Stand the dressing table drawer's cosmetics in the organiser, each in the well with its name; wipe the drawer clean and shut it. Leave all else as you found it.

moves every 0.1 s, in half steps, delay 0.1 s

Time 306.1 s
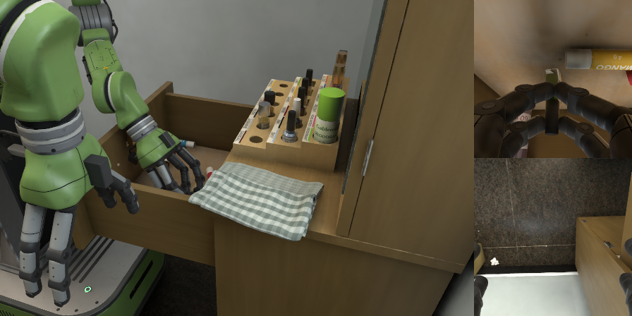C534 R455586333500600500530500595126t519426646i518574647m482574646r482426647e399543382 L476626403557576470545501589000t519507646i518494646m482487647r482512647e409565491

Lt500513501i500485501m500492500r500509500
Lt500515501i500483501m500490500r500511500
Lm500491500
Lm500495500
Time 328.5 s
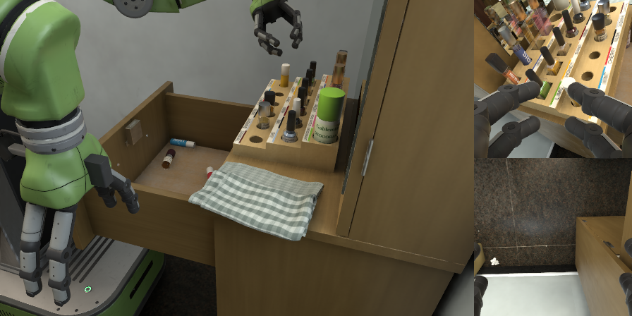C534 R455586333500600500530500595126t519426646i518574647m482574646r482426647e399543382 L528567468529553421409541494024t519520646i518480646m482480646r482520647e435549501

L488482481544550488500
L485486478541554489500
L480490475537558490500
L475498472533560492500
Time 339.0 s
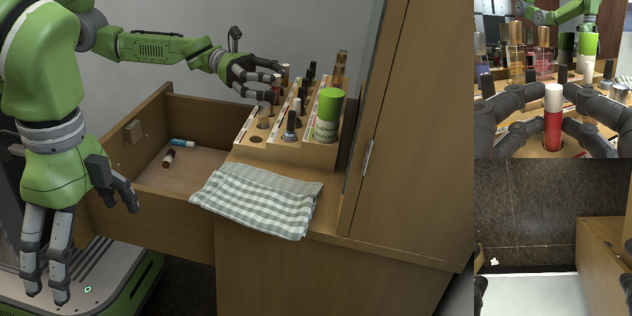C534 R455586333500600500530500595126t519426646i518574647m482574646r482426647e398542382 L520578433568500427427500432013t519515646i518486646m482486646r482515646e402569495

L498510501
L500508500
hold
L499502503
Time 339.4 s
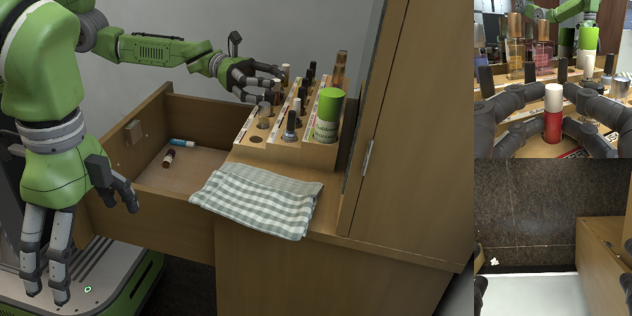C534 R455586333500600500530500595126t519426646i518574647m482574646r482426647e398542382 L520581432568500427427500432013t519515646i518486646m482486646r482515646e402569495

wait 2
L498498501
Lt500494498i500510496m500509497r500491497
Lt500499500i500502500m500502500r500498500
Lt500501500i500499500m500499500r500501500
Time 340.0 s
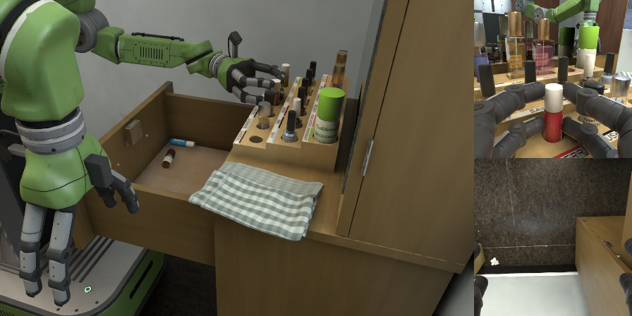C534 R455586333500600500530500595126t519426646i518574647m482574646r482426647e398542382 L520581433568500427427500432013t519515646i518486646m482486646r482515646e402569495

Lt500501500i500498500m500499500r500501500
Lt500502499i500498499m500498499r500502499
Lt500502500r500502500
Lt500502500i500499500m500498500r500502500
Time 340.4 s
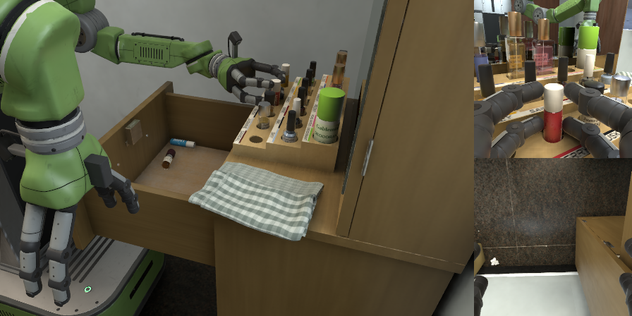C534 R455586333500600500530500595126t519426646i518574647m482574646r482426647e398542382 L520581433568500427427500432018t519517646i518483646m482484646r482517646e402569495

Li500497500m500498500
Lt500501500m500498500
Lm500498501r500501501
Lt500501501i500499501m500498501
Li500499501
Lr500501500
L494492502
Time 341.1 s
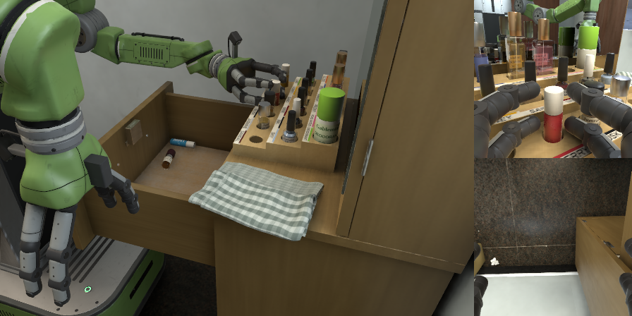C534 R455586333500600500530500595126t519426646i518574647m482574646r482426647e398542382 L520581433568500427427500432024t519520647i518480647m482480647r482520647e402569495

L485476507
L465466503502500499500
L435468481508498500500
L419478463516494499500
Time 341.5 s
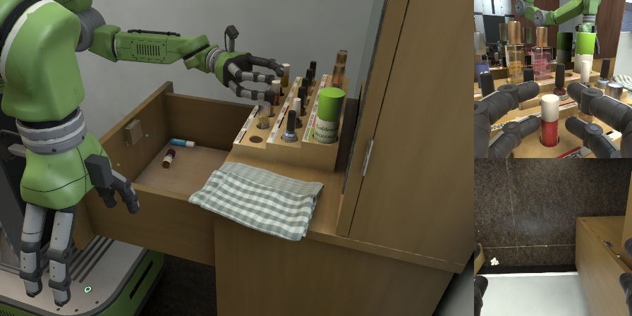C534 R455586333500600500530500595126t519426646i518574647m482574646r482426647e398542382 L516577433568501427427500432024t519520647i518480647m482480647r482520647e399568496

L429484468522492497500
L450490480524494497500
L460494485527494498500
L462494485529494497500
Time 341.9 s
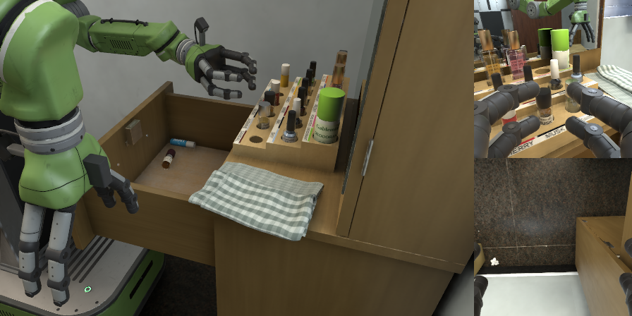C534 R455586333500600500530500595126t519426646i518574647m482574646r482426647e398542382 L503574427572511431430511429024t519520647i518480647m482480647r482520647e388564503

L462494485533496498500
L463496489540496500500
L466498492547496502500
L472500496556500503500
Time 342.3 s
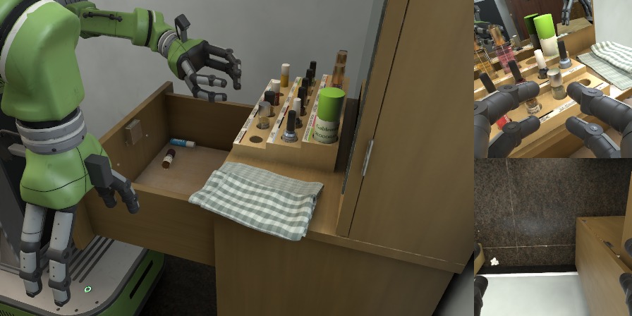C534 R455586333500600500530500595126t519426646i518574647m482574646r482426647e399542382 L495574424574526438432528432024t519520647i518480647m482480647r482520647e387556509

L475502501563506505500
L478504505566514509500
L483506505565520513500
L485508507562526516500
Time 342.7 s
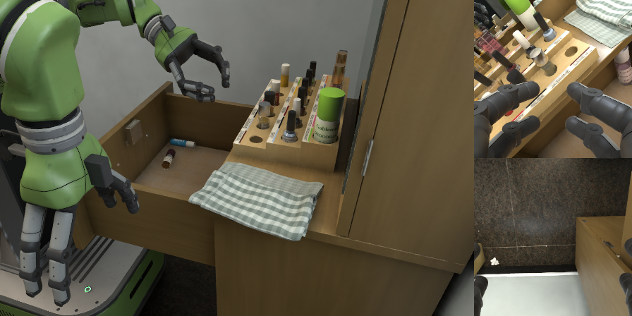C534 R455586333500600500530500595126t519426646i518574647m482574646r482426647e399542382 L490575424570552452429551452024t519520647i518480647m482480647r482520647e393553510

L488510508559532519500
L490514509555538522500
L493514511551542524500
L496514514547546523500
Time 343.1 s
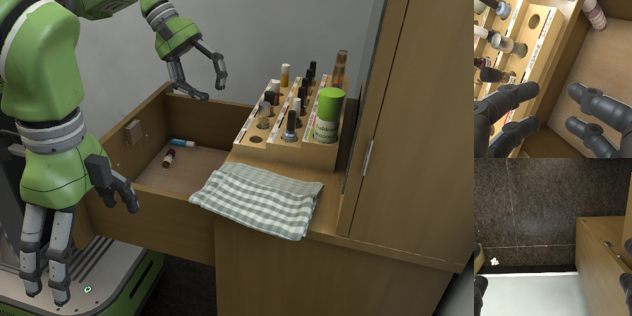C534 R455586333500600500530500595126t519426646i518574647m482574646r482426647e399542382 L487578426553577466416554492024t519520647i518480647m482480647r482520647e401550501

L497516516541550525500
L495520516536554527500
L493524519532556528500
L491528524527558525500
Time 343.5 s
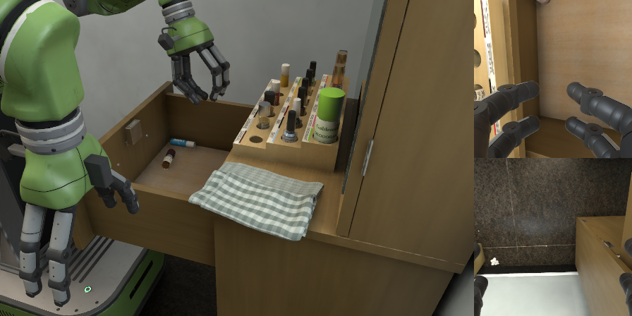C534 R455586333500600500530500595126t519426646i518574647m482574646r482426647e398542382 L485583429526594479415533542024t519520647i518480647m482480647r482520647e413545489

L488534527524560522500
L481548533522562518500
L474558538523562514500
L471562541528562508500
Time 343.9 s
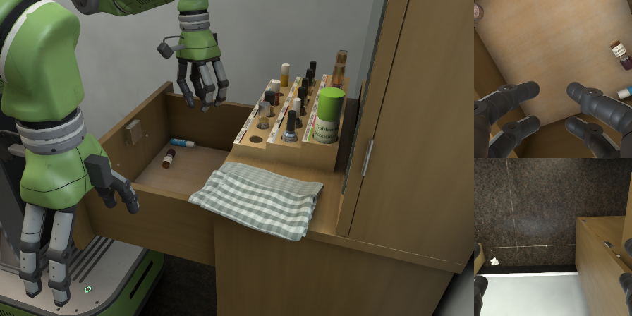C534 R455586333500600500530500595126t519426646i518574647m482574646r482426647e398542382 L482590435506599488435513575024t519520647i518480647m482480647r482520647e417544487

L470560539533558506500
L474554531538556509500
L479548526540552513500
L482544522541550518500
